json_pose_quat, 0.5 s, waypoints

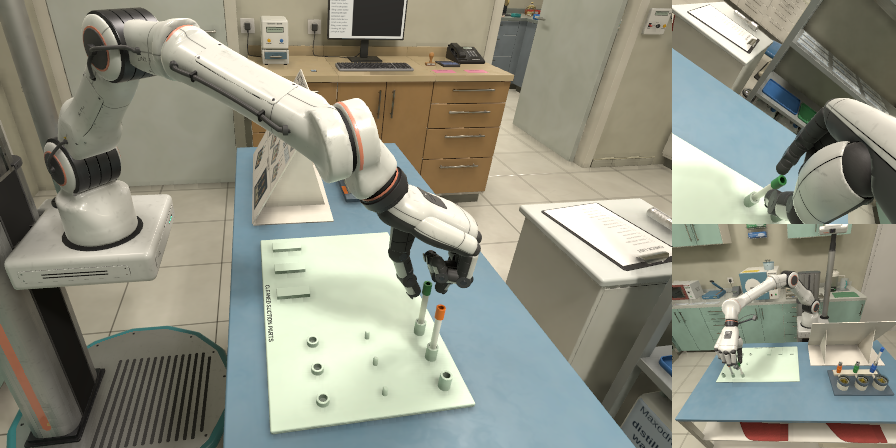R 682 -435 111, 7 0 -100, 100 0 7, 10, tips 21 44 177, 22 89 178, 9 62 106, -14 57 94, -31 56 85. Base. Camera 440 -939 541, 15 84 -52, 99 -16 4
{"arm": {"position": [0.682, -0.435, 0.111], "rotation": [0.027, 0.707, 0.706, 0.024], "gripper": 0.010, "thumb": [0.021, 0.044, 0.177], "index": [0.022, 0.089, 0.178], "middle": [0.009, 0.062, 0.106], "ring": [-0.014, 0.057, 0.094], "little": [-0.031, 0.056, 0.085]}, "base": [0.000, 0.000, 0.000]}

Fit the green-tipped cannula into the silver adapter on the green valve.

{"arm": {"position": [0.681, -0.437, 0.111], "rotation": [0.029, 0.706, 0.707, 0.024], "thumb": [0.021, 0.046, 0.177], "index": [0.022, 0.088, 0.178], "little": [-0.030, 0.056, 0.084]}}
